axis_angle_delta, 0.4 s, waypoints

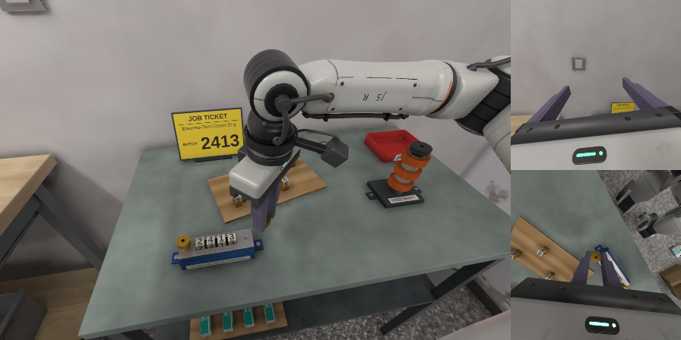R 387 -133 101, 6 -1 -100, -60 80 -4, 25. L 480 262 462, 94 -32 -7, -30 -93 22, 128. Base. Head -20 41. Camera 149 -29 451, 70 -26 -66, -34 -94 0

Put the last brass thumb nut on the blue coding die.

right position: 0.6 3.4 -1.8; rotation: 0.00 0.22 0.97 13.9; gripper: 0.0
left position: 0.0 0.1 -0.1; rotation: -0.30 -0.34 -0.89 0.1
base: 0.0 0.0 0.0
head: 0.1 0.0
